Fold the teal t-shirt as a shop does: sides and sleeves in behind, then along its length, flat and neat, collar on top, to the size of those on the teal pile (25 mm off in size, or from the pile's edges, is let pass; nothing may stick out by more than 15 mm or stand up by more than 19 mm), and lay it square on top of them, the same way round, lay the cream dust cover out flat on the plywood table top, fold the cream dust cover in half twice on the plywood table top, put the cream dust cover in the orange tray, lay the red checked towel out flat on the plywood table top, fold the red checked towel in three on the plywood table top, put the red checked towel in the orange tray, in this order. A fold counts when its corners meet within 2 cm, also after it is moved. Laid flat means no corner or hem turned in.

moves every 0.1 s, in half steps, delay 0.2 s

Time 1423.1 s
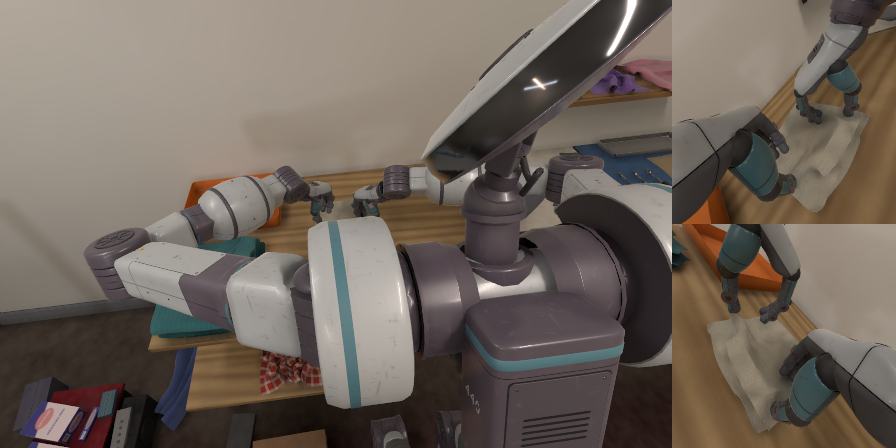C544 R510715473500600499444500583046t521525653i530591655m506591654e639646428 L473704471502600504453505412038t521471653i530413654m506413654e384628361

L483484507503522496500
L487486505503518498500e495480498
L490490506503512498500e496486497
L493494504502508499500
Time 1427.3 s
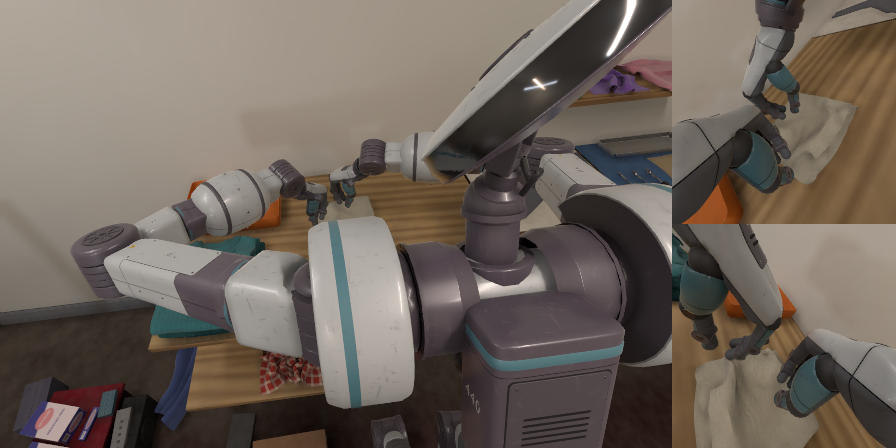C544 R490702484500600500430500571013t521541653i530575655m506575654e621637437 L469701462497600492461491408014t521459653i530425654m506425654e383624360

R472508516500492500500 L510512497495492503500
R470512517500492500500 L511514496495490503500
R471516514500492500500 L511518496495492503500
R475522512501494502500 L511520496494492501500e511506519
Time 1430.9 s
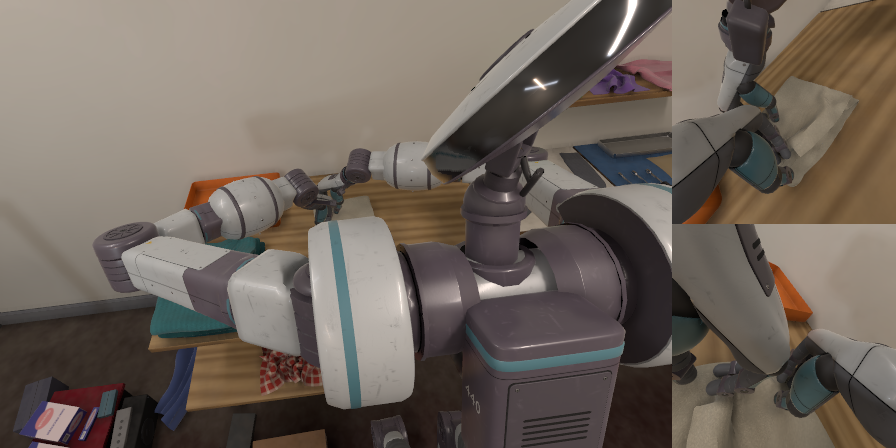C544 R480715489500600500423500564014t521541653i530575654m506576654e609643437 L473712461495599484473483405014t521459653i530425654m506425655e387629366

L498502497
Rm500501501 L499500494m500499500
L499502494m501498500
Ri499501500 L499502494
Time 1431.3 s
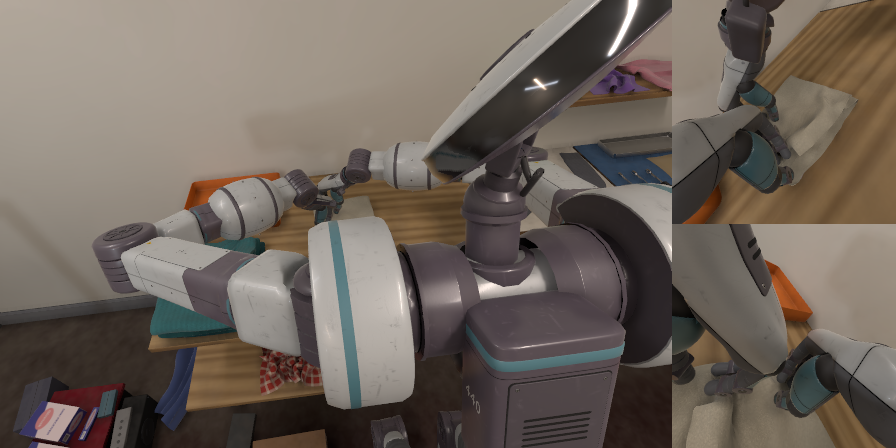C544 R480715489500600500423500564014t521541653i530575654m506576654e609643437 L473712460495599484473483405014t521459653i530425654m505425654e386629365

L499500494m501500500
Ri499501501m500501502 L499500494
L499502494m500501500
L498504492
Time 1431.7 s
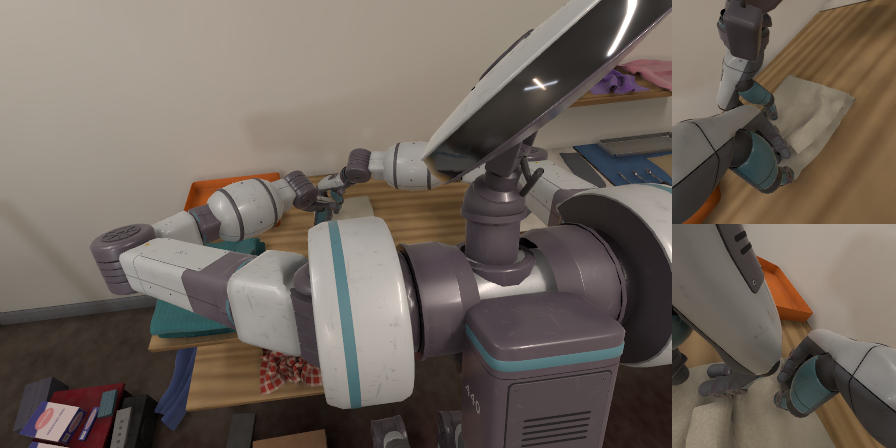C544 R480715489500600500423500564014t521541653i529575654m506575654e609643437 L473712458495599484473483405014t521459653i530425654m506424654e386629364

L498504492
Ri501501500m500502500 L498504492
L499504494
L499504494
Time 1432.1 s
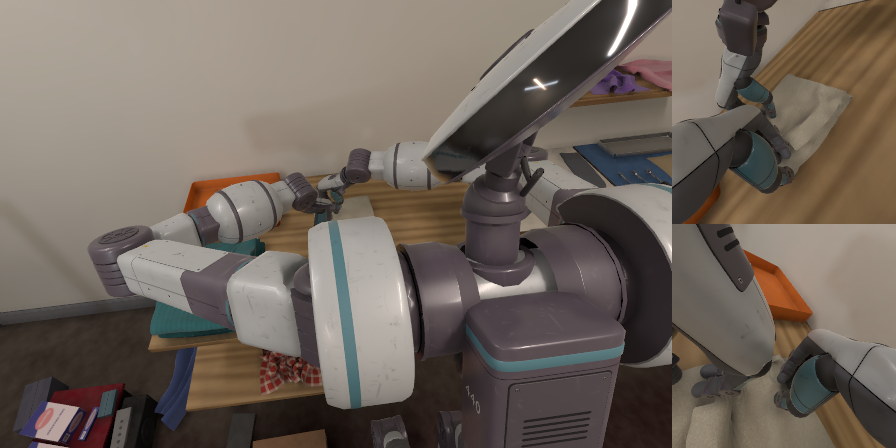C544 R480714489500600500423500563014t521541653i529575655m506575655e609643437 L472713457495599484473483405014t521459653i530425654m506425654e385629363

L501504493
L501504493
L499502494
L499502494
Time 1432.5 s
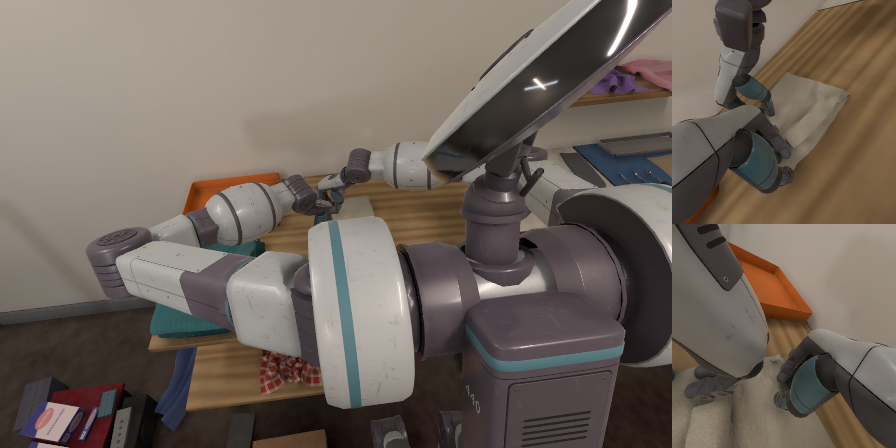C544 R480715489500600500423500564014t521541653i530575655m506575655e609643437 L472714455495599484473483405014t521459653i530425654m506425654e385629362

hold
hold
hold
L498496501500498500500
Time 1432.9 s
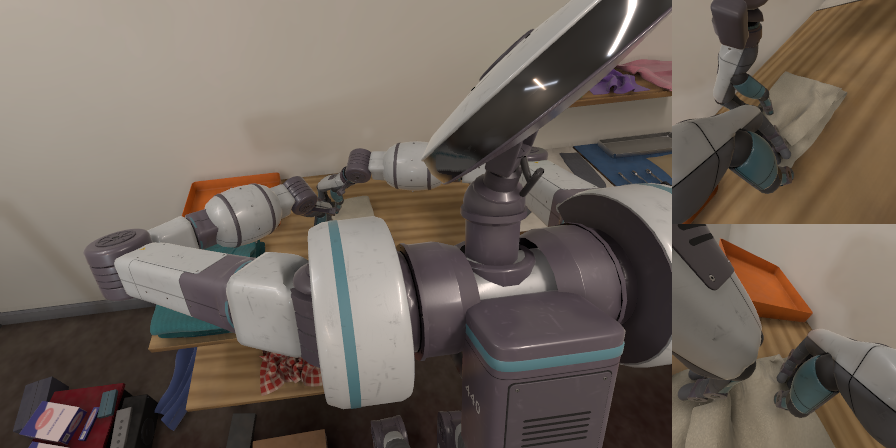C544 R480715489500600500423500564014t521541653i530575655m506575655e609643437 L472714454495599484473483405014t521459653i530425654m506425654e385629362

L498490501
L499486503502496499500
L499482503502494499500
L499484503502492499500
L500484504503492498500
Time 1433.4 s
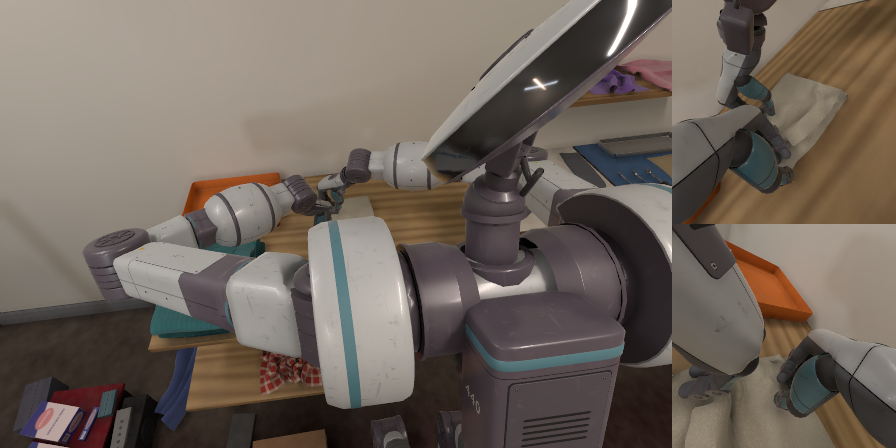C544 R480715489500600500423500564014t521541653i530575655m506575654e609643437 L472712454496599484475484405014t521459653i530425654m506425654e384629361

L502492503504488500500
Ri500502500 L502498508504486500500
L504502511504484500500
L503504514504484500500
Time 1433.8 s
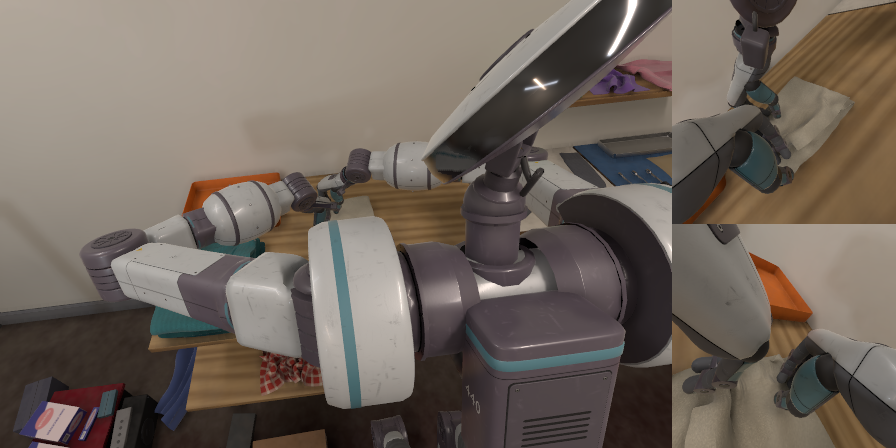C544 R480715489500600500423500564014t521541653i530575655m506575655e609643437 L472709455497599486482486403014t521459653i530425654m506425654e384629361

L504506511504486500500
L503506510502490499500
Rm500501501 L503504505
Ri500501501
